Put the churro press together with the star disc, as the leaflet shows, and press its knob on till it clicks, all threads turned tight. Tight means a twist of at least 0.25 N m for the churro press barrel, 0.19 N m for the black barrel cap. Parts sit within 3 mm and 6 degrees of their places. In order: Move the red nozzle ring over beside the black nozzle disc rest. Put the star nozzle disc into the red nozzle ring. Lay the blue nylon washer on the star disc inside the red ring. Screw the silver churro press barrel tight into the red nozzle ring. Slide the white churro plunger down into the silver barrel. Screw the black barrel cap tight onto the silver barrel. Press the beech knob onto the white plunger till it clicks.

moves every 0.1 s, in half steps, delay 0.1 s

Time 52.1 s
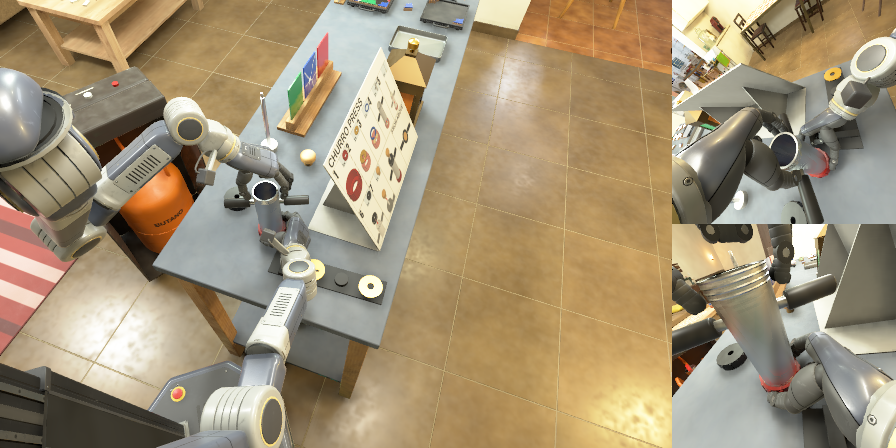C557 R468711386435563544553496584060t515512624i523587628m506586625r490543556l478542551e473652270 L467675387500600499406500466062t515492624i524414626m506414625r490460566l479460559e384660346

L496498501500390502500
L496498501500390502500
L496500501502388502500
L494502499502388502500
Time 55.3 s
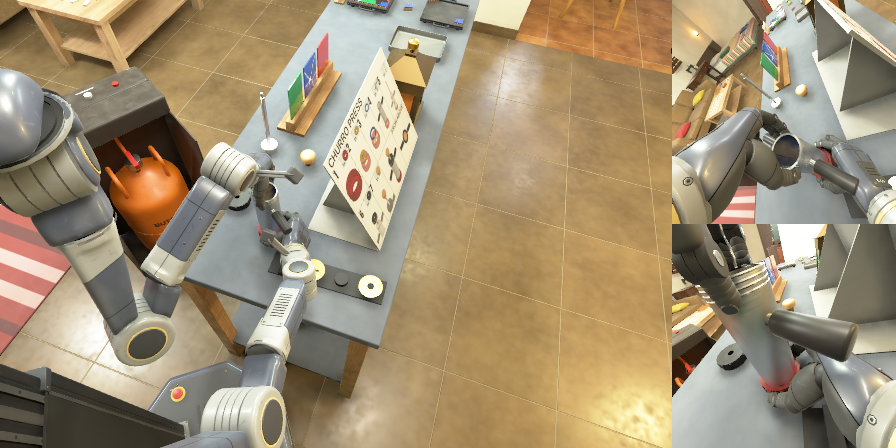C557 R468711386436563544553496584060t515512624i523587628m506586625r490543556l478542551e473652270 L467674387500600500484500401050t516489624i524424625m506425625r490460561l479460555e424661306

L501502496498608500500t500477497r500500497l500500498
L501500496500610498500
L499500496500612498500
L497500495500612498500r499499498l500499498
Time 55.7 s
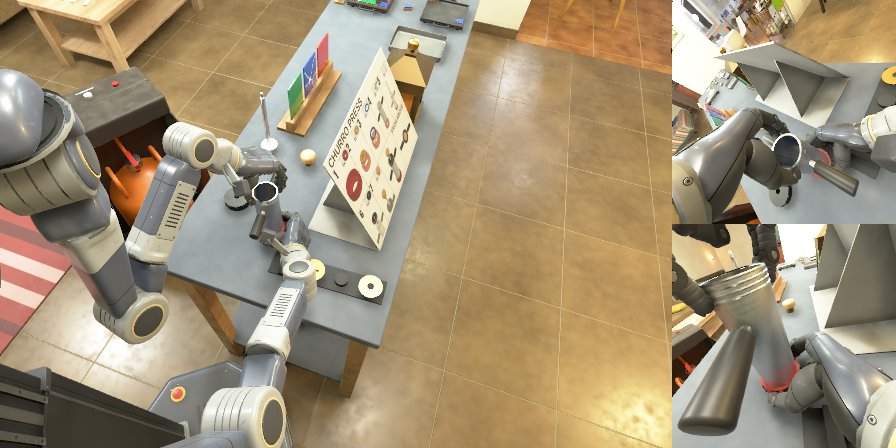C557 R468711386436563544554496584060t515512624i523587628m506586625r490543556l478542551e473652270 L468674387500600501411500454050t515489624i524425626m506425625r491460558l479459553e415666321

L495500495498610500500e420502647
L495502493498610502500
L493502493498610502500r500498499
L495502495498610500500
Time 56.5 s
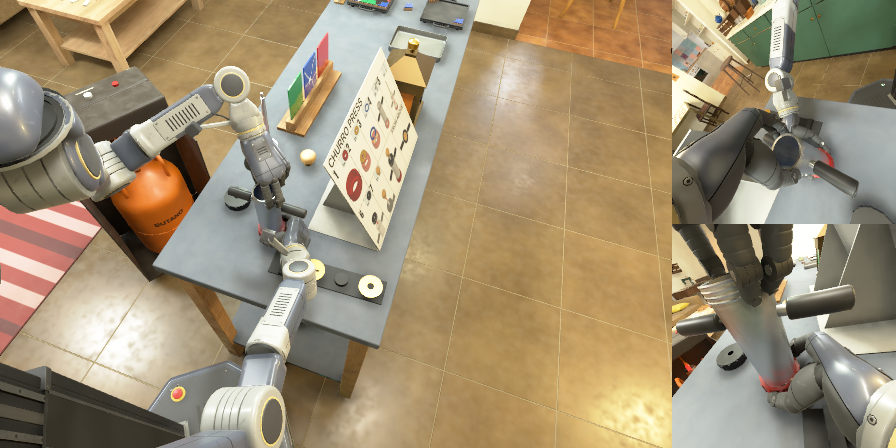C557 R468711386436563544554496584060t515512624i523587628m506586625r490543556l478542551e473652270 L467675386500600500464500593049t515489624i524425626m506425625r490457556l478458551e393642386

L492502499500598500500
L496502497500580500500
L496502497500560502500
L494500499500534500500
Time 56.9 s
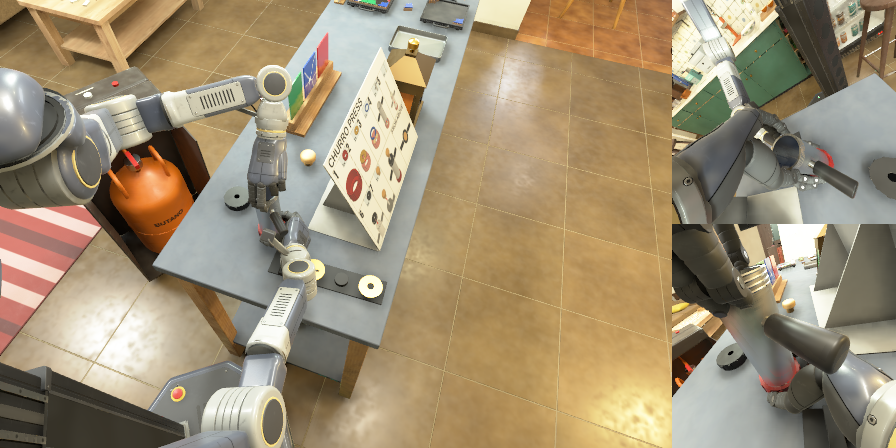C557 R468711386435563544553496584060t515512624i523587627m506586625r490543556l478542551e473653270 L467675386500600500520500598049t514489624i524425626m506425625r490457556l478458551e402634396

L494500499500512500500
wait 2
Lt502479498i498511498m500510498
L498500498500498500500t501490499i499505499m500505499
L498500498500496500500t500501500i500499500m500499500
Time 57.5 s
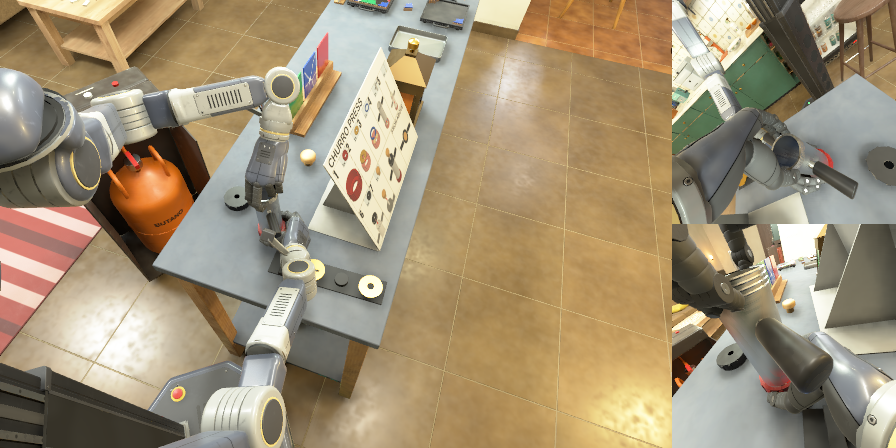C557 R468711386436563544553496584060t516512624i523587627m506586625r490543556l478542551e473653270 L467675386500600499530500596050t514490624i524425626m506425625r490457556l478458551e405632397

L498500498500492500500t500502500i500498500m500498500
L498500498500476500500t500503500i500497500m500497500
L498500498500458500500t501503500i500496500m500496500
L498500498500434500500t501504500i500491500m500492500r500501502l500501502
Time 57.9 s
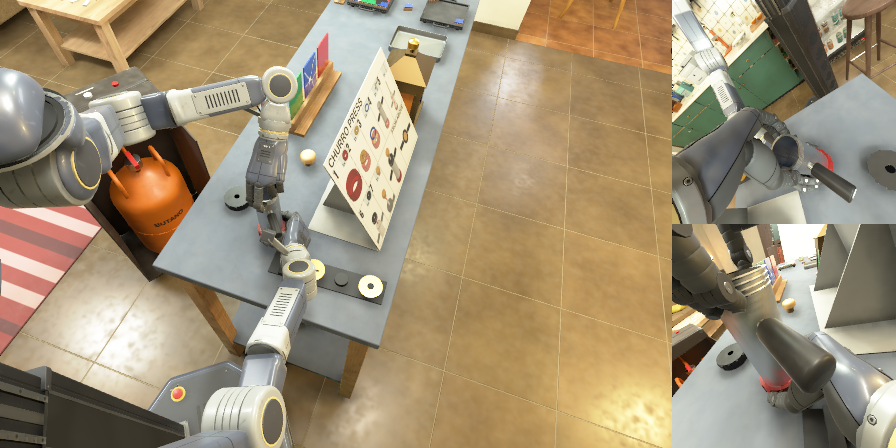C557 R468711386435563544553496584060t515512624i523587627m506586625r490543556l478542551e473652270 L467675387500600499521501598055t514492624i524423626m506422625r490457556l478458551e403633396

L500498498500414500500t501500500i500493500r500502506l501503503
L500498498500402500500t501498500r500501505l501502505
L500498498500394500500m500499500r500501503l500501503e439556420
L500498498500390500500r500500502l500500502
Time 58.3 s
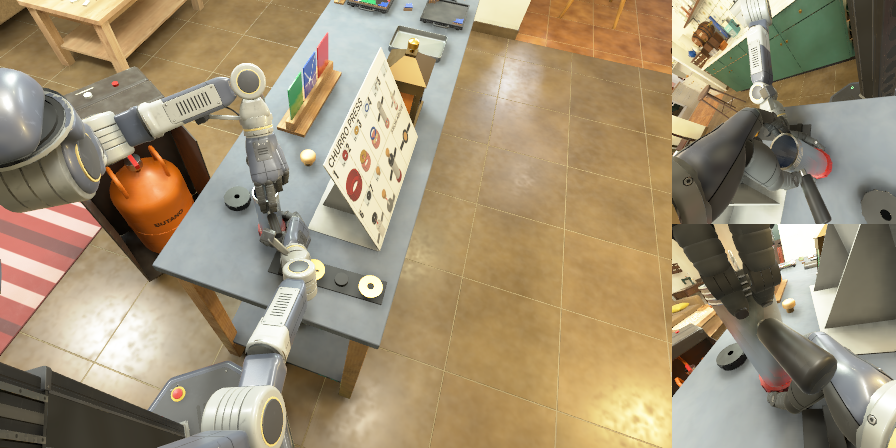C557 R468711386435563544553496584060t515512624i523587627m506586625r490543556l478542551e473653270 L467675387500600499452501588064t515493624i524415626m506415625r490459561l479461555e388644382

L500498498500390500500t500499500r500500502l500500502
L500498498500390502500r500500502e479558387
L498498498500390502500r500500502l500500502
L498498498500390502500r500500502l500500502
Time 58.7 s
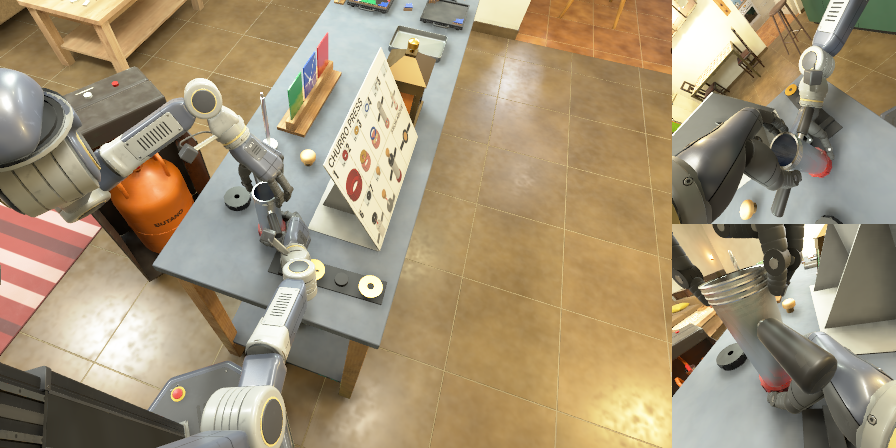C557 R468711386435563544553496584060t515512624i523587627m506586625r490543556l478542551e473652270 L467675387500600499406500533062t515492624i524415626m506415625r490459563l479461557e382653364

L498498500502388502500r500500502
L498498502502388500500
L498498502502388500500r500501501l501500501e523514451
L496500501500388502500
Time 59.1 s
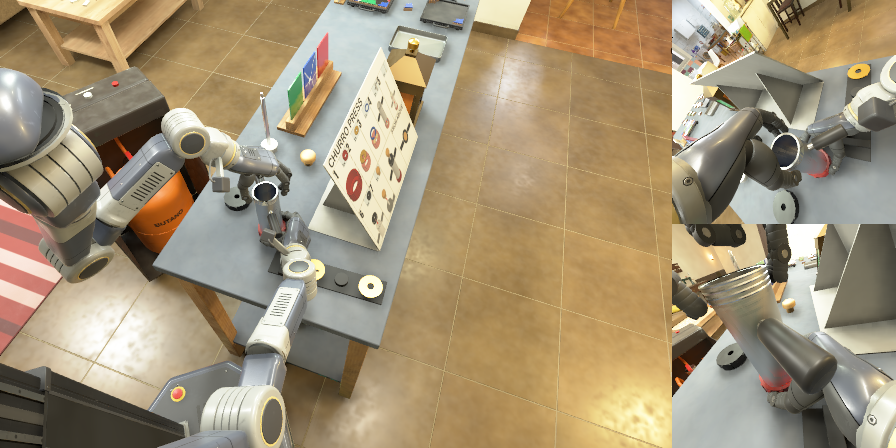C557 R468711386435563544553496585060t515512624i523587627m506586625r490543556l478542551e473652270 L467675387500600499413500452062t515492624i524415626m506415625r490459565l478461559e387662340

L494500499500388502500
L494500499500388502500
L496500497500388502500
L497502495499388504500
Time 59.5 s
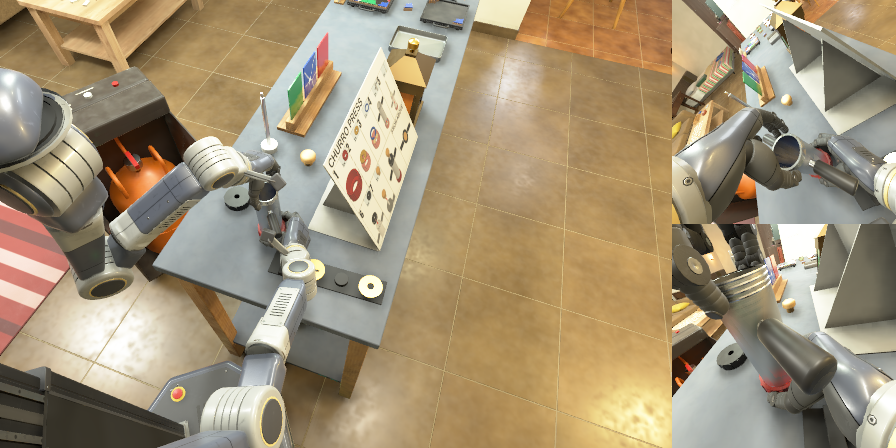C557 R468711386435563544553496585060t515512624i523587628m506586625r490543556l478542551e473652270 L467675388501600500478500402062t515492624i524415626m506415625r490460566l479461560e401666335

L495504493499390504500e642490443
L495502495499396504500e638474441
L495502493497406504500e637454436
L495502493497426504500e615448445
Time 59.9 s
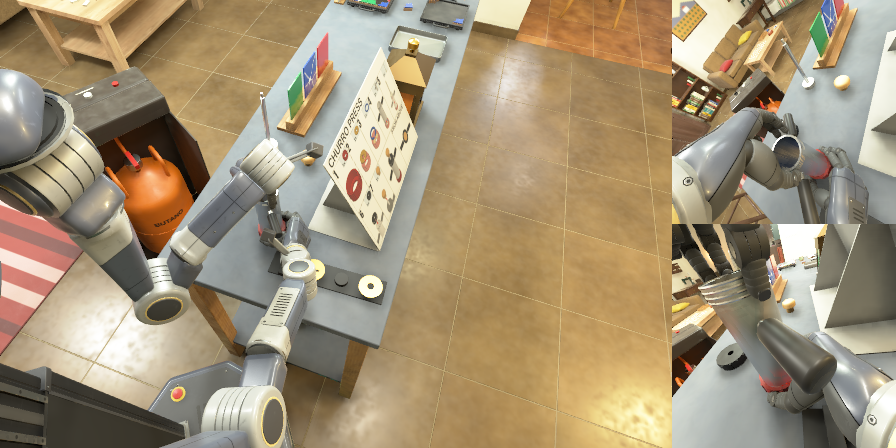C557 R468711386435563544553496585060t515512624i523587627m506586625r490543556l478542551e473652270 L466674388501600501564500423063t515492624i524415626m506415625r490460566l479461560e437662319

L497502491500448502500e584454460
L497500495500474502500e546472480
L499500496500492502500
L498500498
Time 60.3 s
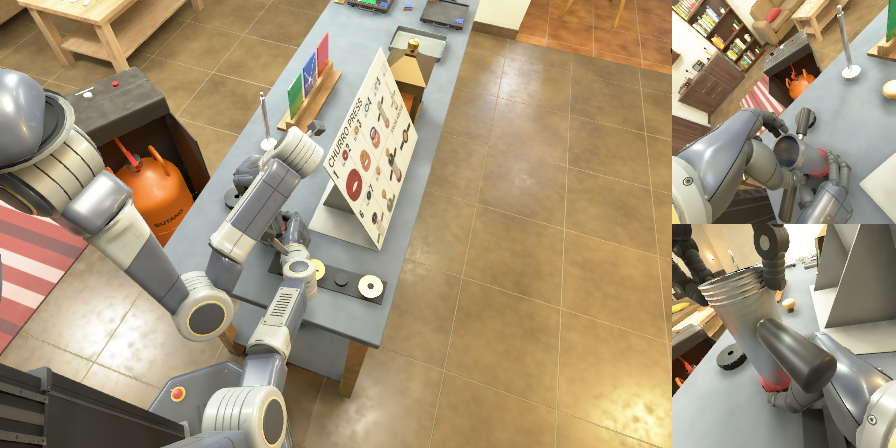C557 R468711386435563544553496585060t515512624i523587627m506586625r490543556l478542551e473652270 L466675387500600500585500448062t515492624i524415626m506415625r490460566l479461560e449656314

hold
Lt500495500i500504500m500504500
L498500498500502500500t500494500m500505500
Lt500499500i500505500m500505500e503496492
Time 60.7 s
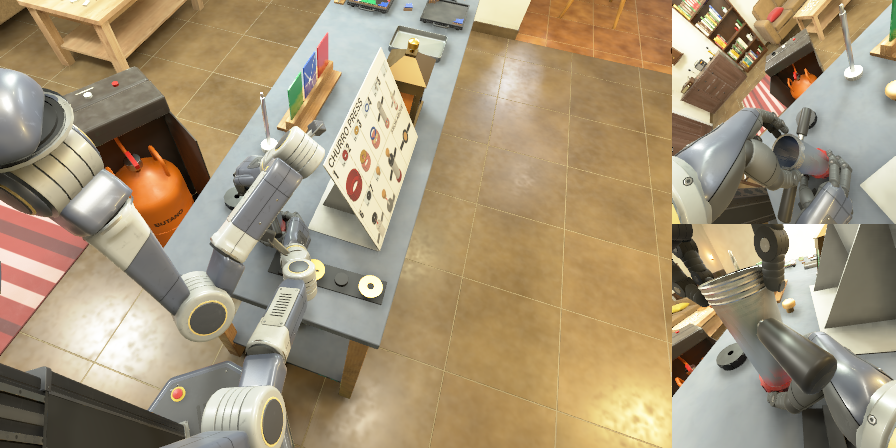C557 R468711386435563544553496584060t515512624i523587627m506586625r490543556l478542551e473652270 L466675387499600500585500448058t515490624i524417626m506418625r490460566l479461560e449656314

L498498498500504500500i500505500m500505500
Li500505500m500505500
L496498497500502500500i500505500m500505500
L496500497500504500500i500506500m500505500
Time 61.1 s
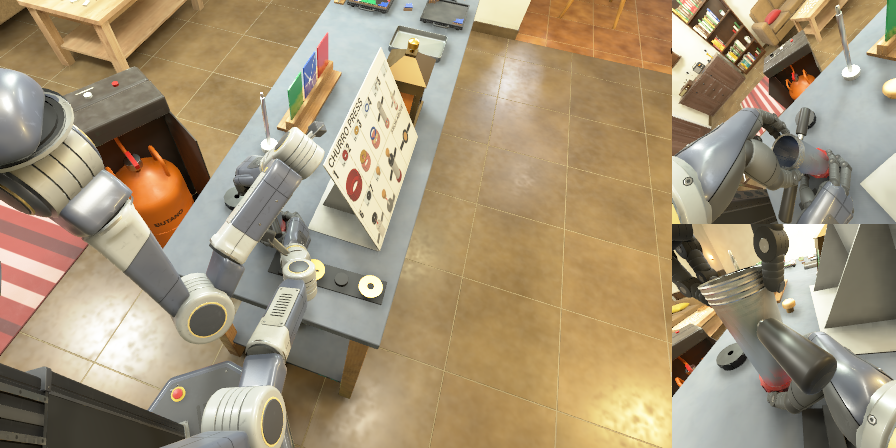C557 R468711386435563544553496584060t515512624i523587627m506586625r490543556l478542551e473652270 L466675387499600500584500446053t515491624i524423626m506423626r490460566l479461560e449655313

L498500498i500501500m500501500
L500498498500506498500t500489500i499503499m500503499r500500499l500500499
L501498496500522498500t501480499i499506499m500506498r500500497l500500497
L498500498500542500500t501475497i499511498m500510497
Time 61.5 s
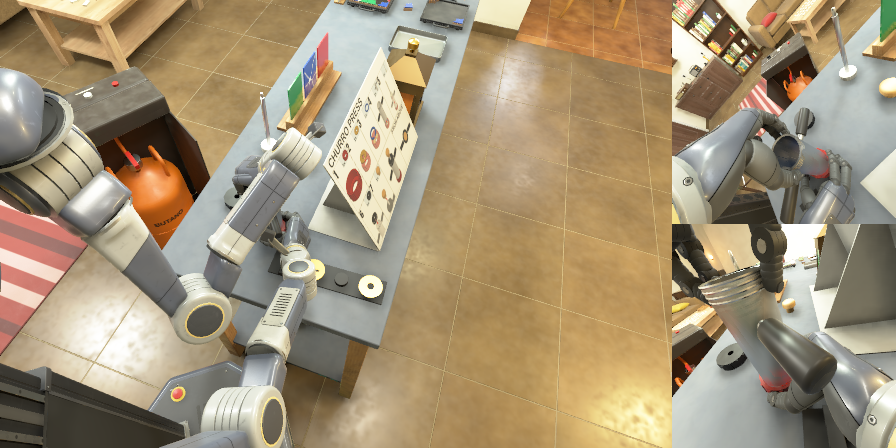C557 R468711386435563544553496584060t515512624i523587627m506586625r490543556l478542551e473652270 L466675387500600500581500442051t515490624i524423625m506424625r490460565l479461559e448656313

L498500500500566500500t500478497r500500497l501500497
L498500500500582500500t500477496i499513498m500512497r500500497l501499497
L498500498500580500500
L498500498500572500500r500500497l500500498
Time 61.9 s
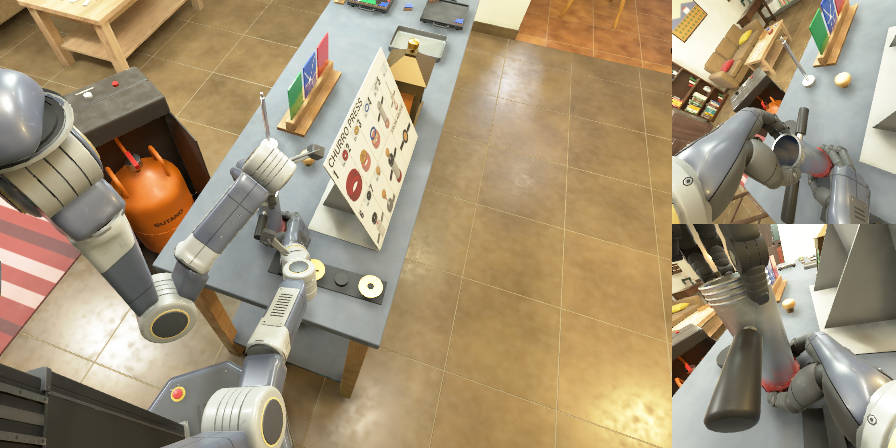C557 R468711386436563544553496584060t515512624i523587627m506586625r490543556l478542551e473652270 L466675387500600500536500407049t516489624i524424625m506425625r490460561l479460555e425665319

L500500500500568498500m500511497r500500497l500500498
L502498500500568498500
L500498498500568500500e385488602
L499500496500570500500r499499498l500499498e402478564
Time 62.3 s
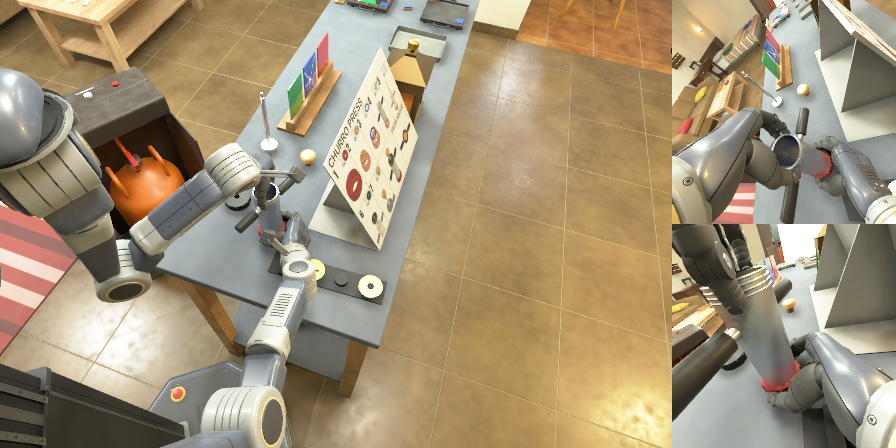C557 R468711386436563544554496584060t515512624i523587627m506586625r490543556l478542551e473652270 L467675388500600500490500400049t516489624i524424625m506425625r491460558l479460553e406667335

R499498496500498500500 L497500495498580498500
L499500494498594500500
L499502494500604500500r500498499l500499499e406448551
L499502496498608498500
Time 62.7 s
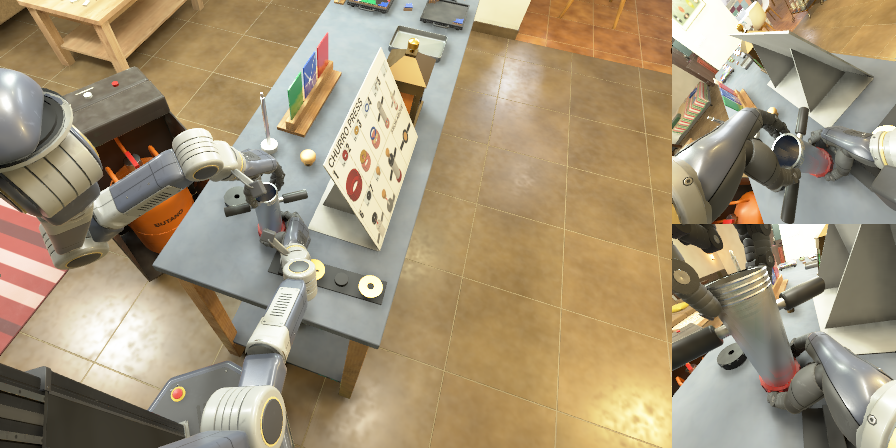C557 R468711386435563543553496585060t515512624i523587627m506586625r490543556l478542551e473652270 L467675387499600500432499427049t516488624i525424625m506425625r490459556l478459551e385660347

L497502495498608498500
L498502498498606498500
L498502498498606500500
L498502498498610500500e516446594
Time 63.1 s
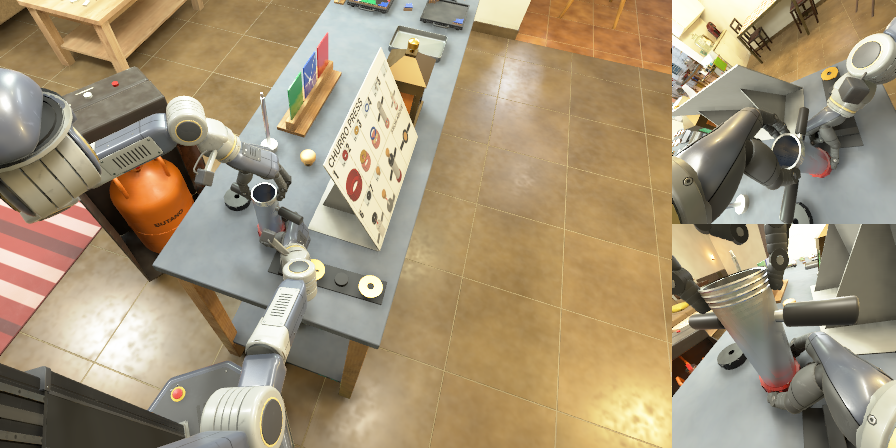C557 R468711386435563543553496585060t515512624i523587627m506586625r490543556l478542551e473652270 L467675387500600500400500510049t515488624i525424625m506425625r490458556l478458551e371643369

L496502497500612500500e544462587
L496502497500612500500e568480577
R500498498 L496502497500614500500e588494566
L496502497498614500500
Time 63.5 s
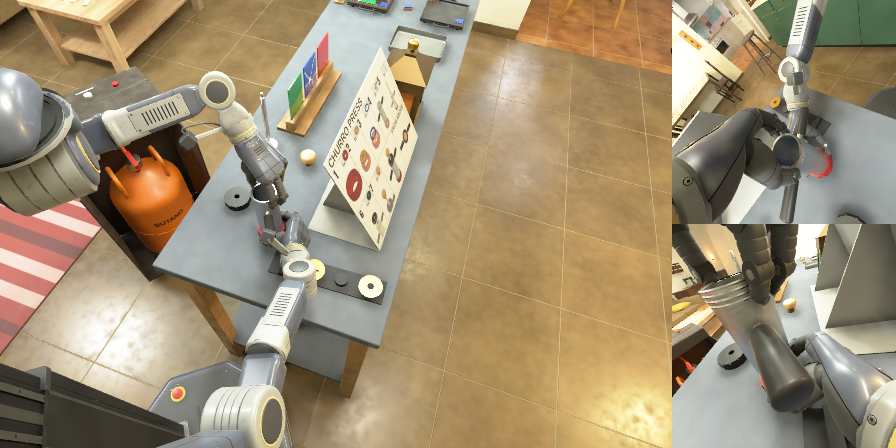C557 R468711386435563543553496585060t515512624i523587627m506586625r490543556l478542551e473652270 L467675387500600500433500575049t515488624i525424625m506425625r490458556l478458551e379638383

L496502497500610500500e586464566
L496502497500604500500
L496502497500590500500
L496502497500568500500
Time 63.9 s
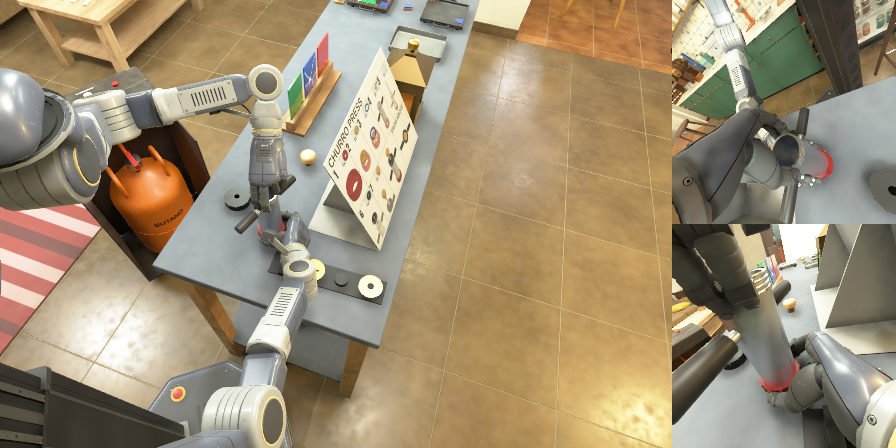C557 R468711386435563543553496585060t515512624i523587627m506586625r490543556l478542551e473652270 L467675387500600499516501599049t515488624i525424625m506425625r490458556l478458551e401630398

L496500497500544500500
L496500497502520500500
hold
L498500498500500500500
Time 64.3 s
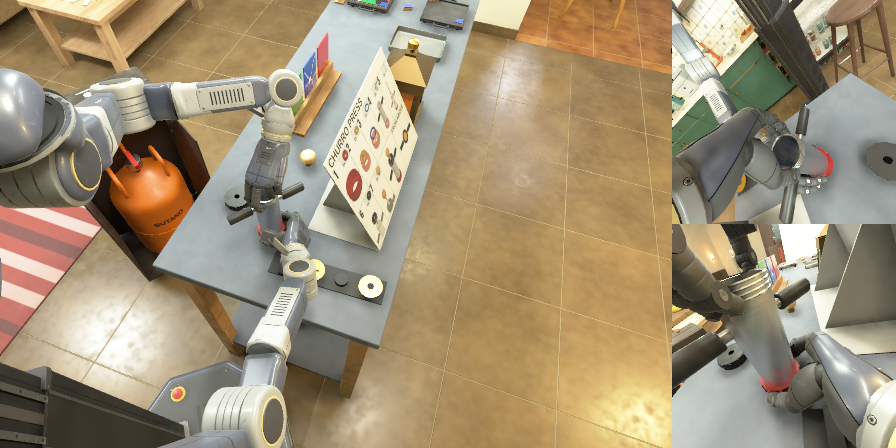C557 R468711386435563543553496585060t515512624i523587627m506586625r490543556l478542551e473652270 L467675386500600500535500594049t515489624i524424625m506425625r490458556l478458551e406627400

hold
hold
Lt501486499i499507499m500507499
L496500497500498500500t500498500i500501500m500501500
Lt500501500i500499500m500499500
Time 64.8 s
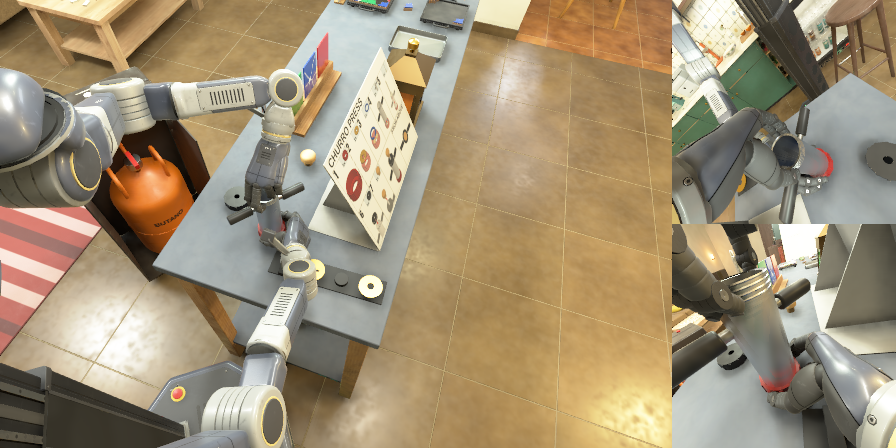C557 R468711386435563543553496585060t515512624i523587627m506586625r490543556l478542551e473652270 L467675386500600499535501594051t514489624i524424626m506424626r490458556l478458551e405627400

L498500498500494500500t500502500i500497500m500497500
L500500498500478500500t500503500i500496500m500496500
L498500498500458500500t501505500i500492500m500491500r500501502l500501501
L498500498500438500500t501503500m500493500r500503503
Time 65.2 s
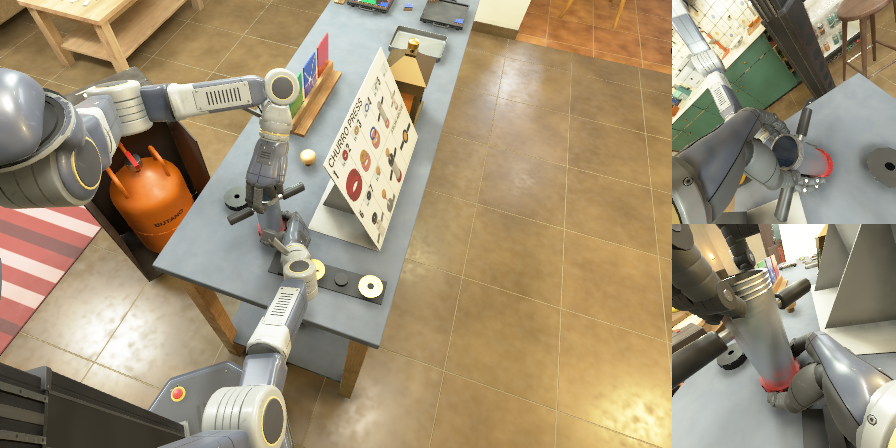C557 R468711386435563543553496585060t515512624i523587627m506586625r490543556l478542551e473652270 L467676387500600499518501598059t514493624i525419626m506419626r490458556l478459551e402629398

L500498498500420500500t501499500i499496500r500501506l500501504
L500498498500406500500r500501504l501501503
L500498498500398500500r500500503l501501506
L500498498500396500500r500500502e432550421
